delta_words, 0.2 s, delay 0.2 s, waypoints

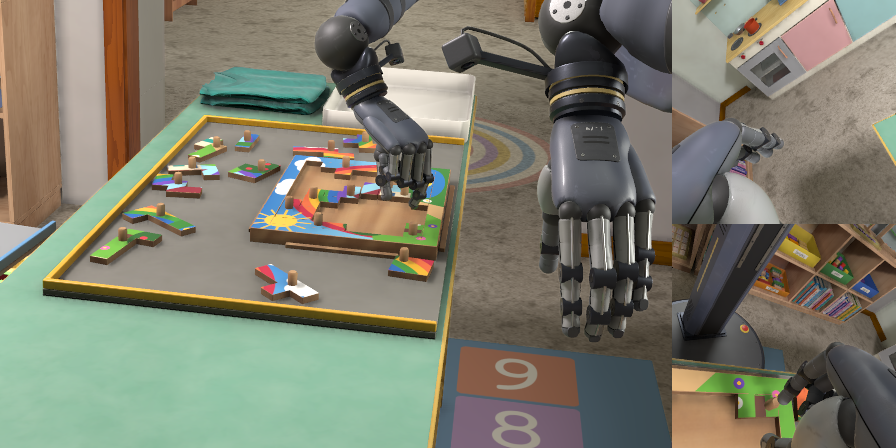R 114 516 1435, 0 100 0, 78 0 -62, 16, tips 15 25 125, 15 69 125, 6 43 74, -10 40 66, -21 39 59. L 200 364 807, 0 100 0, -2 0 100, 96, tips 15 12 123, 21 -106 124, 4 -106 125, -13 -107 122, -28 -104 102. Base. Camera 595, 2 37 93, 100 -5 0

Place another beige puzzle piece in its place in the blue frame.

R right 3 down 16 near 75 cw 9 open 1t500500500i500501500m500500500r500500499l500500500 L right 0 tipaway 0 B500500500
